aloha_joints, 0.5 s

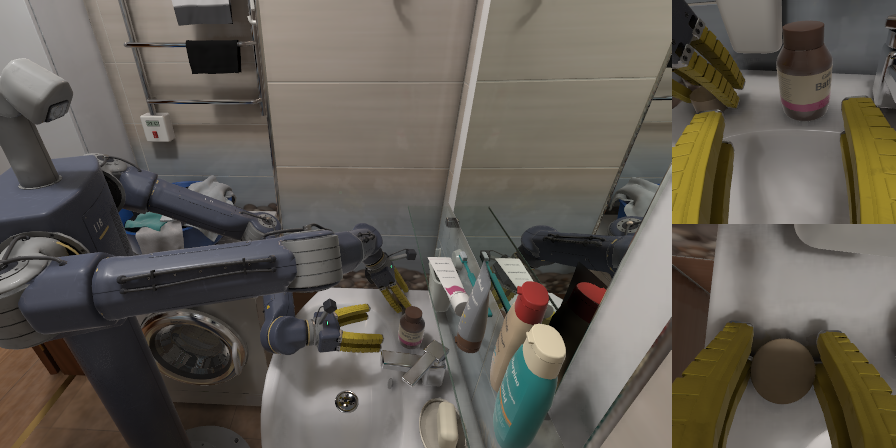R joints 92 9 -122 70 -131 70 -103, 793 -90 916, 49 -19 -85, -36 -93 0, 47. L joints 64 -5 -104 84 18 -109 -41, 658 -185 947, 99 -7 -15, -7 -100 1, 85. Camera 378 -762 1642, 26 82 -52, 95 -30 -1
[1.114, -0.095, -1.822, 1.470, 0.323, -1.909, -0.712, 0.77, 1.614, 0.163, -2.130, 1.222, -2.287, 1.217, -1.804, 0.43]

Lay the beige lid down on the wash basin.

[1.056, -0.092, -1.739, 1.534, 0.376, -2.059, -0.729, 0.77, 1.608, 0.162, -2.131, 1.219, -2.290, 1.212, -1.801, 0.34]
